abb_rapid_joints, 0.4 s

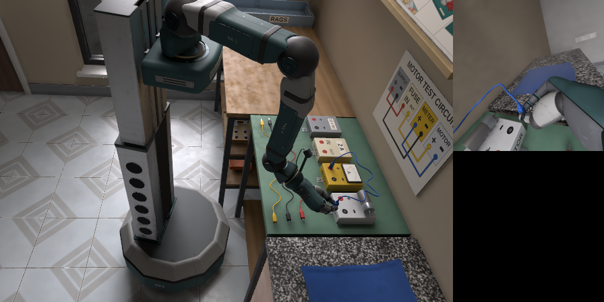R joints 24 82 102 -70 72, 594 -198 904, 83 25 -50, 29 -96 -1, 0, tips 15 36 124, 16 57 125, 7 45 63. Torso joints 860. Base. Camera 303 -863 1762, -7 68 -73, 98 19 8
MoveAbsJ [24.1,82.0,101.9,-70.0,71.5], vmax, fine, tool0;
g_MoveTo 0.1;
Set_thumb [15.2,35.6,123.8];
Set_index [16.1,56.8,125.1];
Set_middle [6.6,44.7,63.2];
Set_torso [859.9];
Set_base [0.0,0.0,0.0];

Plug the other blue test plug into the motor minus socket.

MoveAbsJ [24.1,82.1,101.9,-70.0,71.5], vmax, fine, tool0;
Set_thumb [19.3,64.8,110.0];
Set_index [21.3,29.3,110.5];
